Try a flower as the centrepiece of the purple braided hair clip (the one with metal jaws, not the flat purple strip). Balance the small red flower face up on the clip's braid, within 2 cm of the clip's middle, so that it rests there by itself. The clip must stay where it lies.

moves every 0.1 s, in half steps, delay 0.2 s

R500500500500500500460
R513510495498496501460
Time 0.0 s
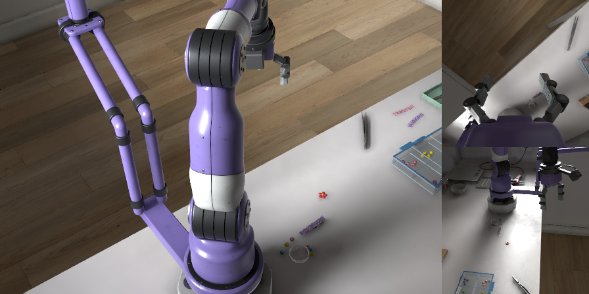C544 R509659461505597523600496492082

R534524488498490501460
R553540476499482504500
R564550465500478506460
R565556456503476508476
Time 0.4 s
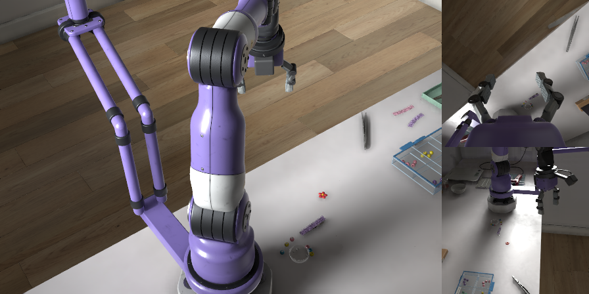C544 R514663460503597523600497498065

R561558449506476511500
R553556446513476513500
R544554445520478514500
R535546448525484512500
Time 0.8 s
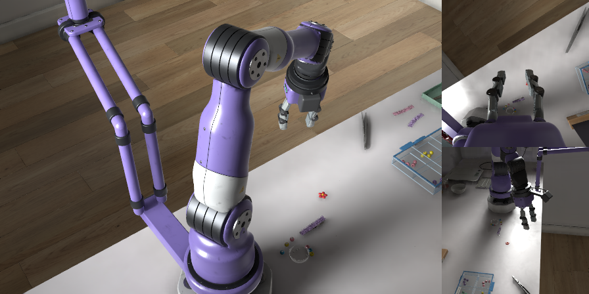C544 R528676449491596526599505516031

R526538453530488509500
R520534459532492506500
R516530467533498504500
R514530474532502500500
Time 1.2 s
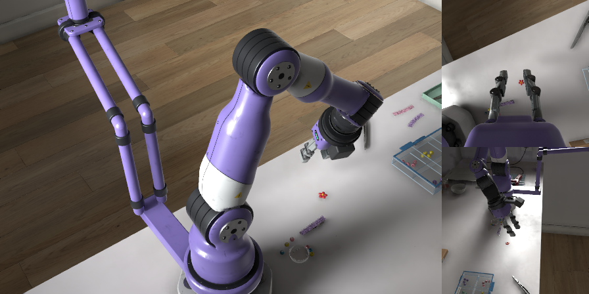C544 R535685438478587544595509530030

R512534479527504497500
R507536485518504496500
R501532491509502497500
R499522496
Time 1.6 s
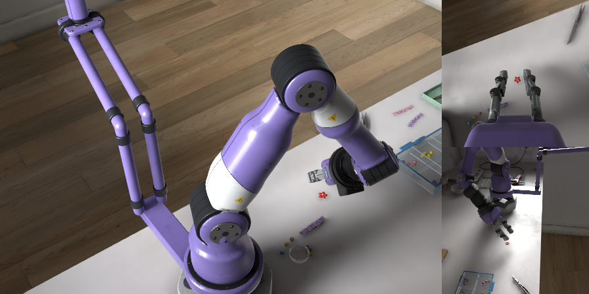C544 R538693433479575563596502529030

hold
hold
R500502500498500501492
R503516501
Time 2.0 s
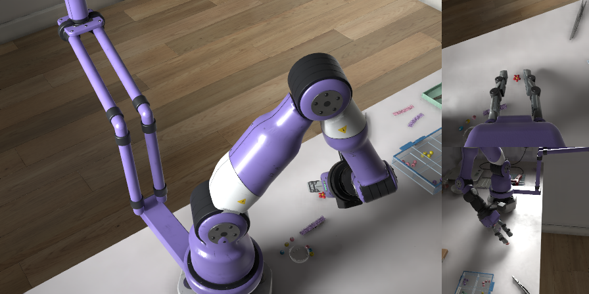C544 R538696432480573565596500529030

R503528501
R501526502
R500518500
R500514500
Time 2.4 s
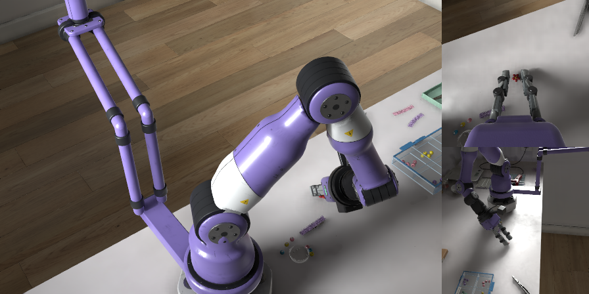C544 R538700432480574565596501529022

R501512497499500498500
hold
R500514500
hold
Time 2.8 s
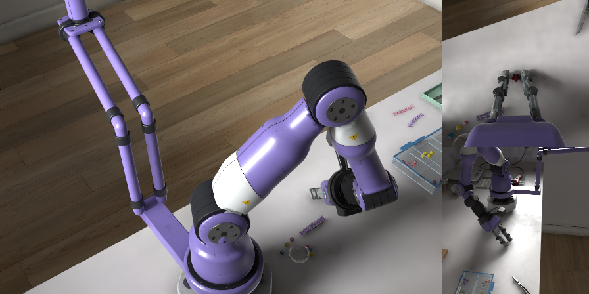C544 R538702433480573566596500530022

hold
R500508500
R500504500
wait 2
R500504500498500501490
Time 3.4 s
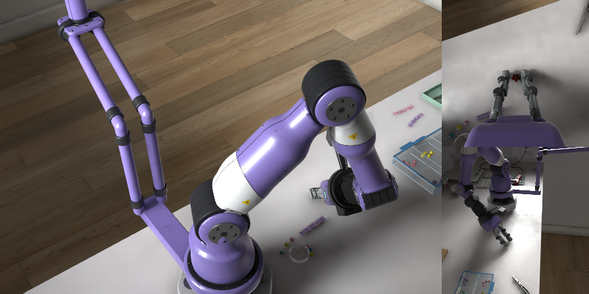C544 R538701433480573565596500529022

R500504500500500500490
R500504500499500498490
hold
hold
hold
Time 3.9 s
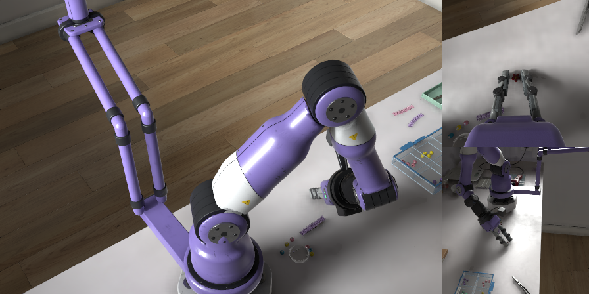C544 R538701433480573565596500530021

R502502499
R501492497
R499480492499498498500
R493470479501494496503
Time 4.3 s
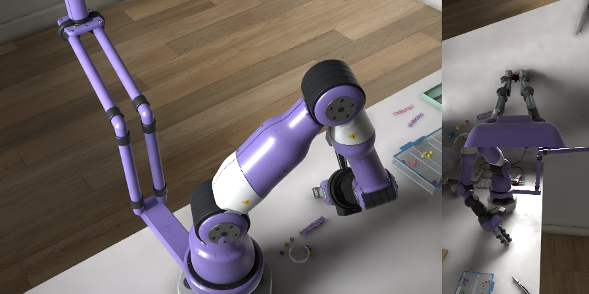C544 R538701433480573565595500530012

R485466463502488493500
R477474453505484490500
R470486451507480489500
R468498456505480490500
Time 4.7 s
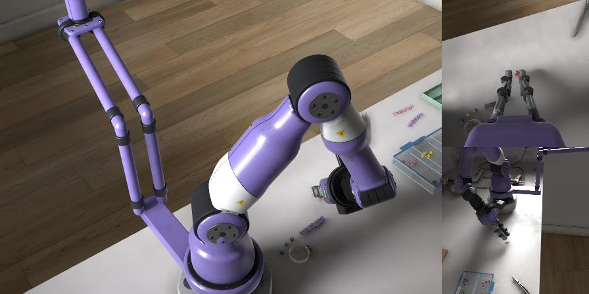C544 R536696428479574564594497534012

R471508464506484492500
R482514479505490496500
R491514492
R497510499
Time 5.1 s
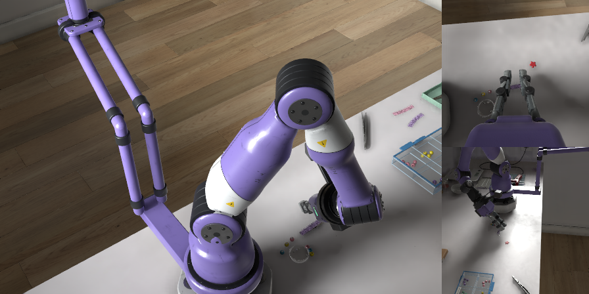C544 R530695418477572565588487545015

hold
hold
hold
R503484501499498498506
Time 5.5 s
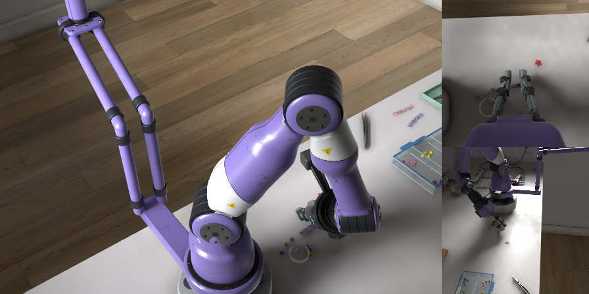C544 R529697417476572565587486547015

R506472504497496497500
R501474504484488495500
R497482503470478491500
R496490501463472485500
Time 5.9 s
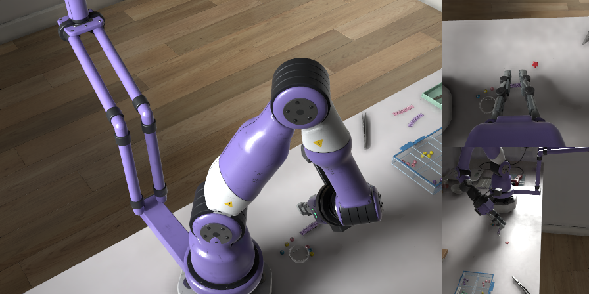C544 R530693418476574563586487550017

R498494501464472481500
R502498499464474476500
R504502501466474474500
R510502503467474471500
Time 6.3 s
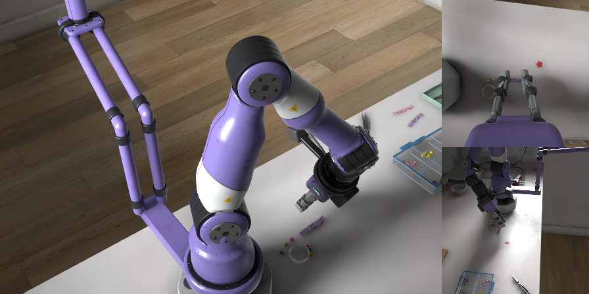C544 R529691418476591534573493568021

R513502506470472468500
R513502508473472465500
R517502511474472462500
R518500515476472462500
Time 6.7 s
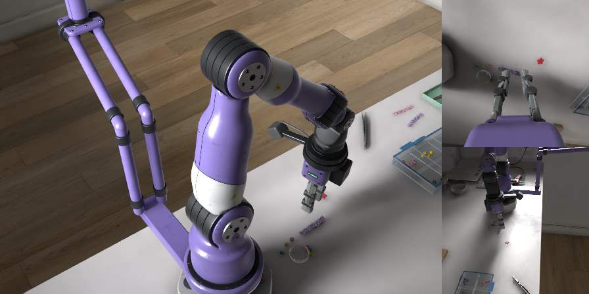C544 R531691419494600507555497583021

R517498519479472458500
R517498524483472457500
R515498526486470458500
R512500530488470458500
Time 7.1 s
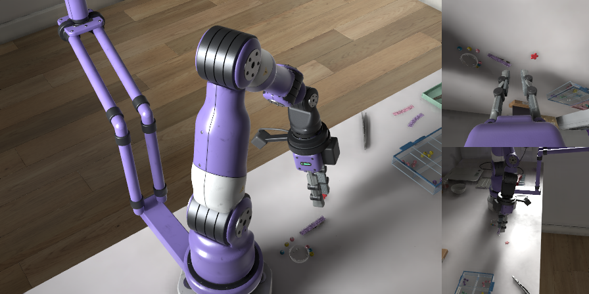C544 R535691422525596492536499593021

R508502531490470457500
R502508531493472462500
R499516528495474468500
R498528518497482480500
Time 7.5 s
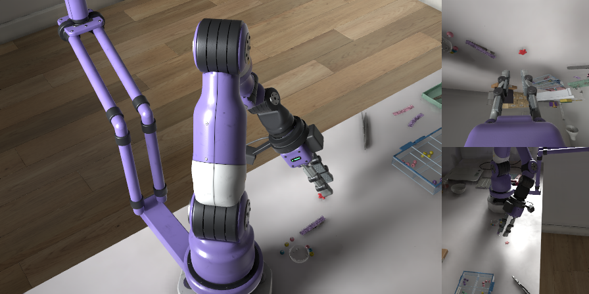C544 R538691429556583493513500599021

R496534506501490491500
R496530499501496497500
R497524499
R500518500
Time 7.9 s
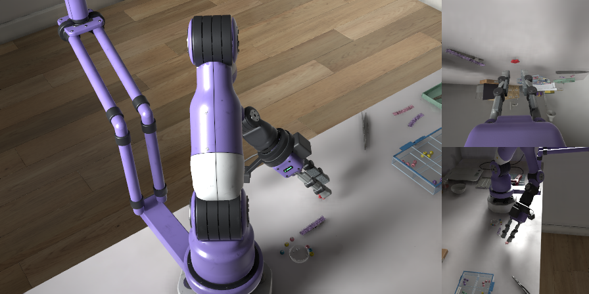C544 R537698432567574499501500600021

R500512500
R500510500
R500508500
R500504500
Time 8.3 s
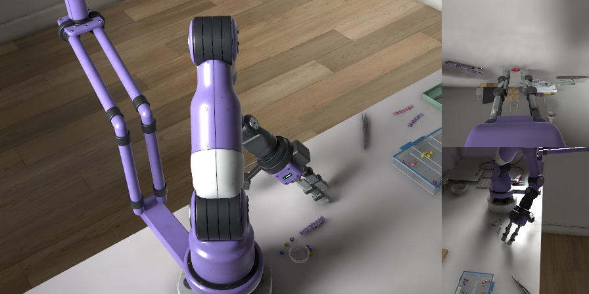C544 R537701432567574499501500600021

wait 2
R500504500500500500490
R500504500500500500490
R500504500501500502490
hold
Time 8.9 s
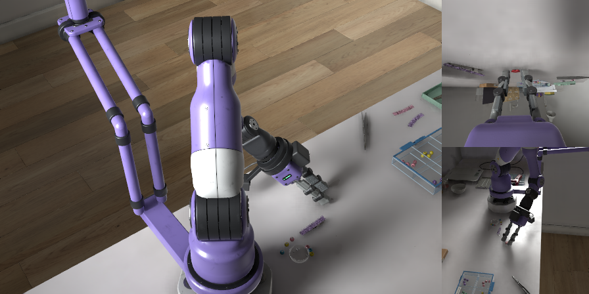C544 R537701432568574499501500600021

R501504502501500502494
hold
R501496502496496501500
R503482503489488499500
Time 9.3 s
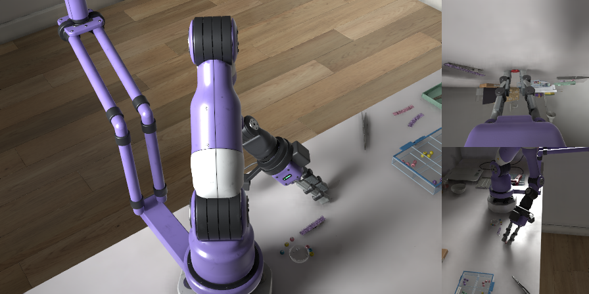C544 R537701432567574499502500600016

R508470506474470498508
R515466506450446496500
R517470507435432495500
R517478507428428495500
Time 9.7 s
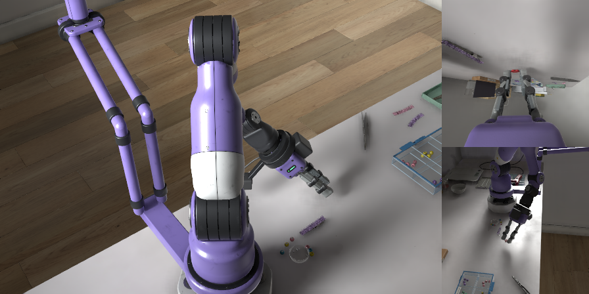C544 R538697433568574499484515598016

R519486506426426494500
R518490504426428494500
R518492504424430494500
R518496504422430495500
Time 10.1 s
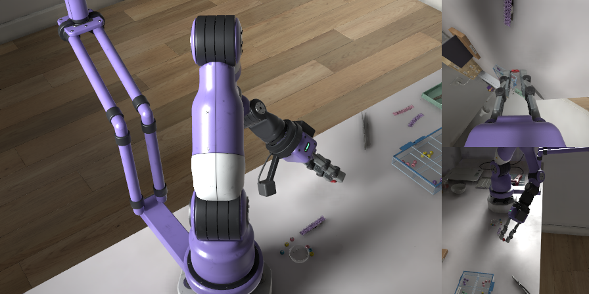C544 R542693434571570498442560554016

R518498504422432493500
R518500502422434493500
R516504503419436492500
R518506502419438492500
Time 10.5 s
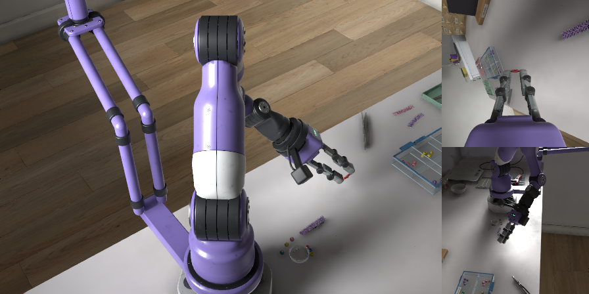C544 R546692435575566496435573479016

R516510505418442490500
R516514503415444487500
R511518502420450483500
R507522502433458478500
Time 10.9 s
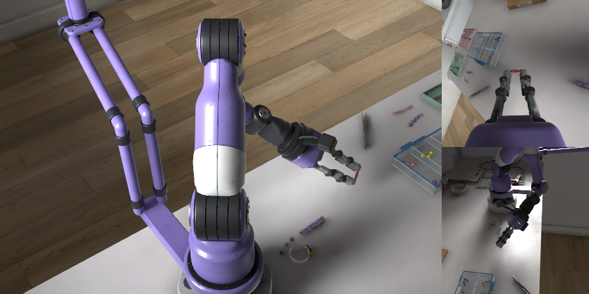C544 R550694436582557493464542416016

R503522503452470478500
R499518504474482479500
R499516503489490487500
R498518501
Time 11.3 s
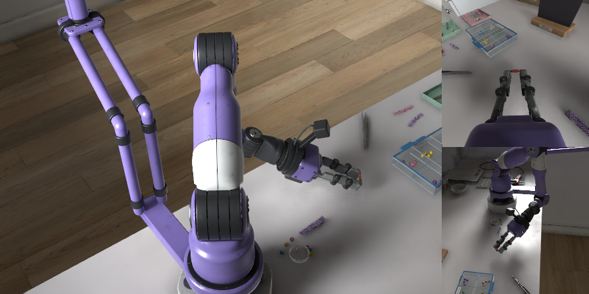C544 R552698437591540495493502400016

R500514500
R499506498500500500500
hold
R500500500
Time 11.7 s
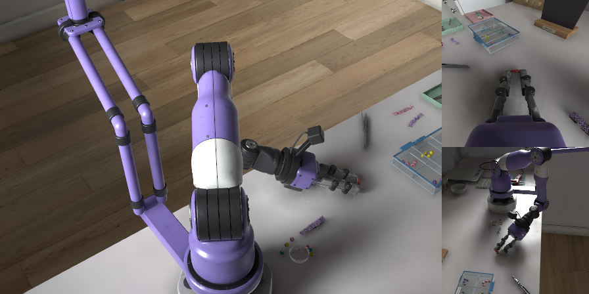C544 R551701437593536497496500400016

hold
R500500500500500500514
hold
hold
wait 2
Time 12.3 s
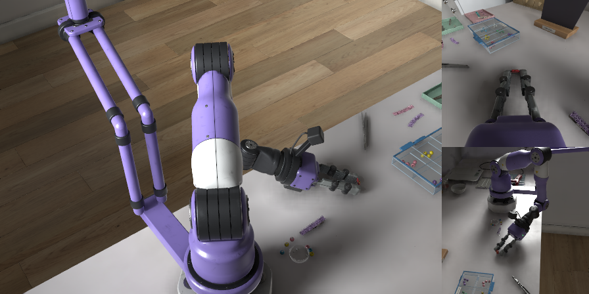C544 R551701437593536497497500400017

hold
hold
R500498500
R500492500499502504500
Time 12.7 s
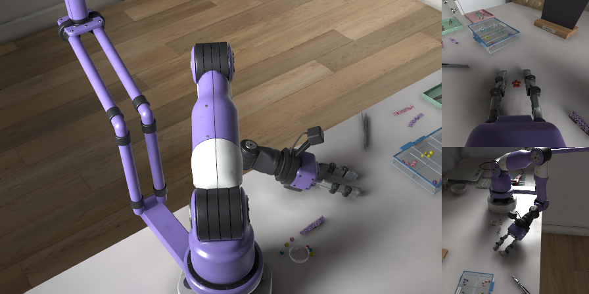C544 R551701437593536497497500400030

R501480497499504511500
R500478494500506519500
R498484494499506528500
R495490498498504532500
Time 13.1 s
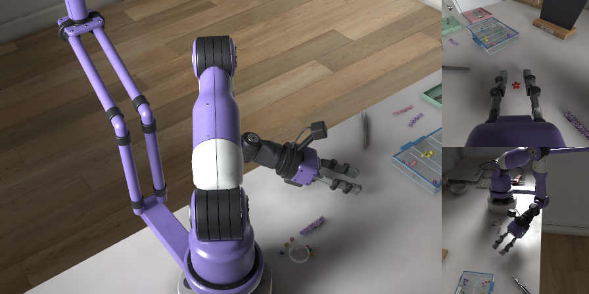C544 R551698436591542495495499400030

R491492499501502534500
R490492501504498530500
R489492506505496528500
R491492505503494522500
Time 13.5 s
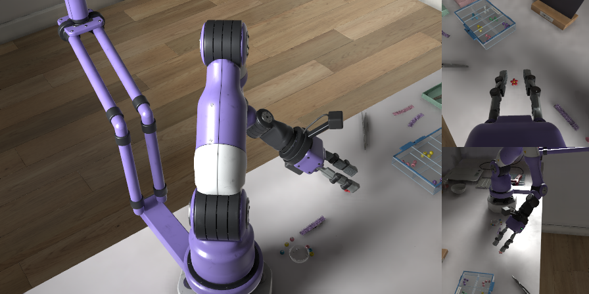C544 R550696436578562493493498400030

R495494504503496514500
R497498503501498508500
hold
hold
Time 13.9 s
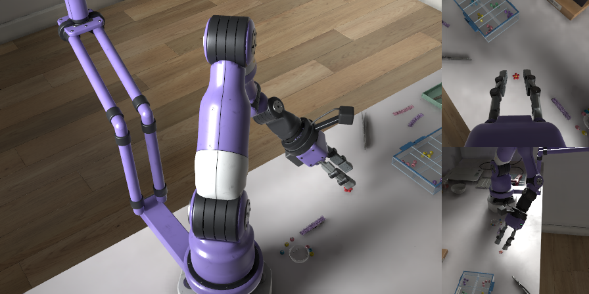C544 R548695437569573497496500400030

hold
R506518498500496500491
R510534499500492500500
R506532498
R502520499
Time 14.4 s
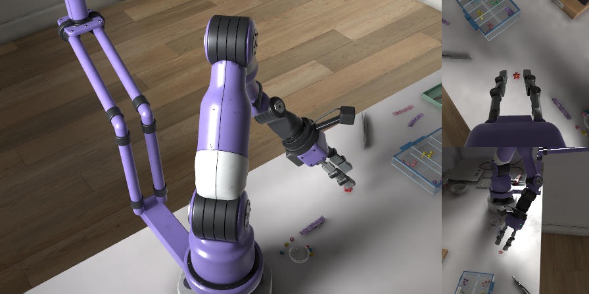C544 R549696437568573498498500400030

R500512500
R500510500
hold
hold
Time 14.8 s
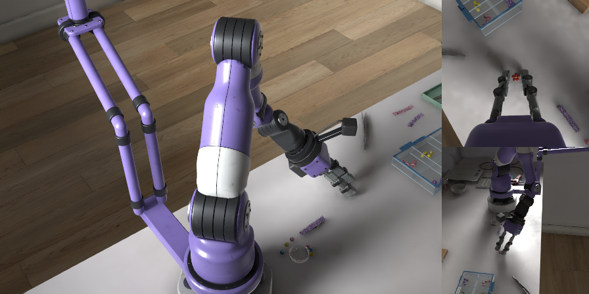C544 R550701437568573500500500400021

hold
R502504499
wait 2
R502502499
R504500499
hold
R502502499
hold
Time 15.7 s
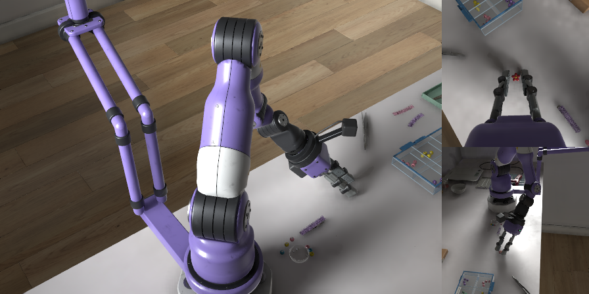C544 R550701436568573500500500400021

hold
R500502500500500500490
R500502500500500500490
R500502500500500500490
R499504498500500500496
R497496499500502500497
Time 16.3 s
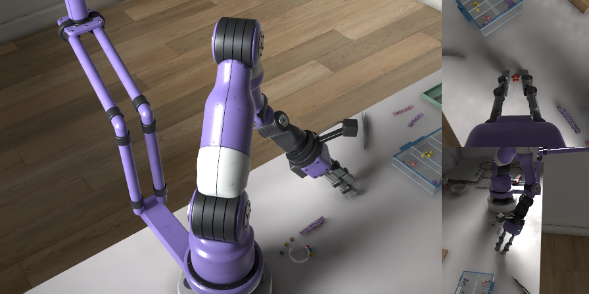C544 R550701437568573500500500400019

R495484498501504502500
R487474492503512503500
R473474482505522502508
R462478477505530502500
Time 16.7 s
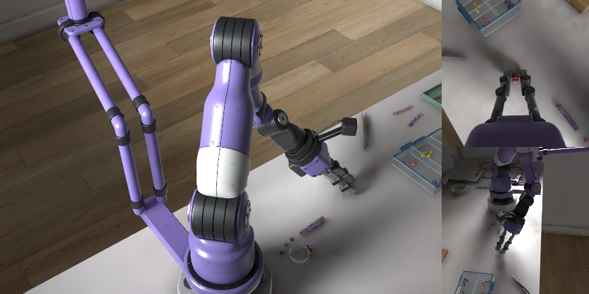C544 R549700436568573499499500400016

R461486473505532502500
R461492473504534501500
R463494472504534501500
R462494471506532498500
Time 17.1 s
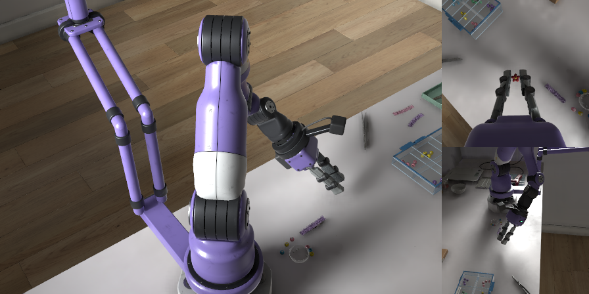C544 R542695431565575489479504402016

R464496470505532496500
R467500471504532494500
R472504474504528492500
R480508479502522493500
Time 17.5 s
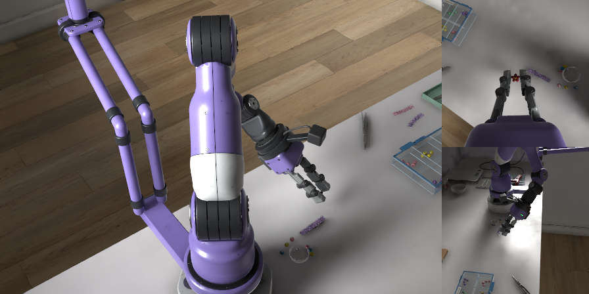C544 R534694425563575477456509411016

R489514487
R494514496500504500500
hold
hold
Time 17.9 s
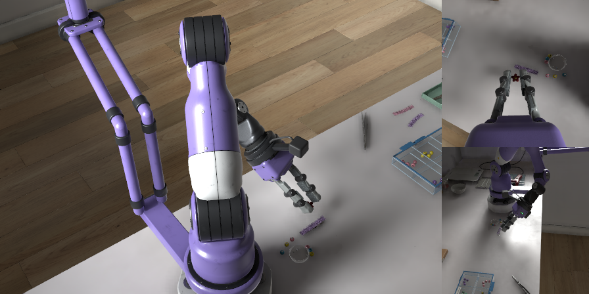C544 R529696421562572469443513419016

hold
R504504486
R505506473
R504506469
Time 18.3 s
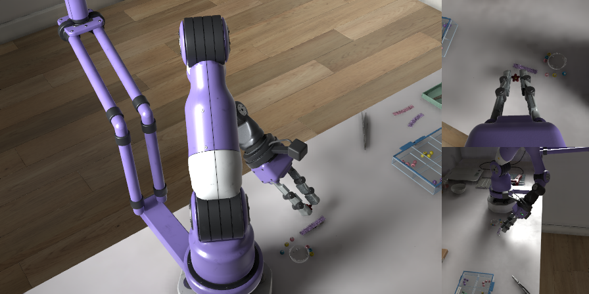C544 R529697420561572468443513419016

R505506471
R502508482
R501510496
R500508500
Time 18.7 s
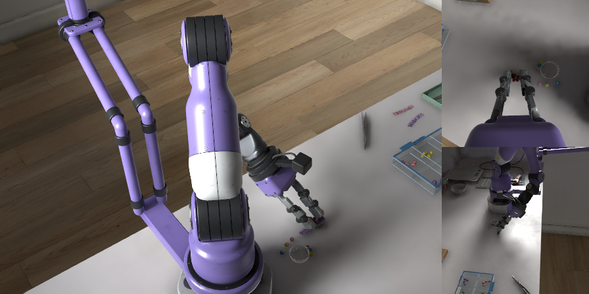C544 R530698414561572469443513419016

R500504500
hold
hold
R500500500500500500516
hold
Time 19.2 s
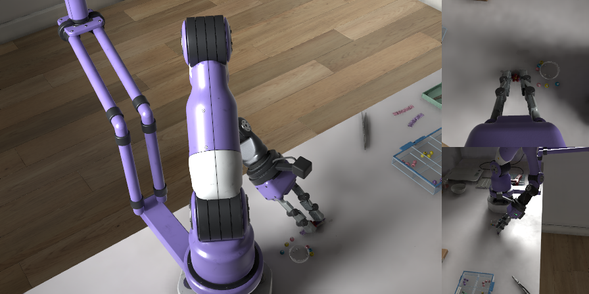C544 R530700414561572468443513419016

hold
hold
hold
hold
hold
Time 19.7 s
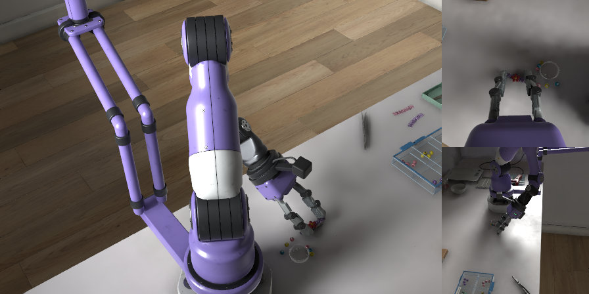C544 R530700414561572468443513419032

R501490502
R501478502
R503460503498500501500
R503444503495500504500
R503436501492500507500
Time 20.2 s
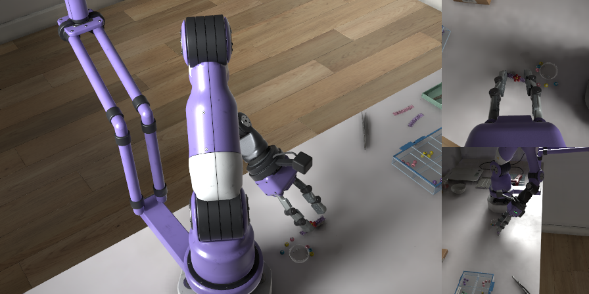C544 R530696414561572468443513419032

R502436499491500510500
R501446497492502513500
R499460498494502513500
R499478498
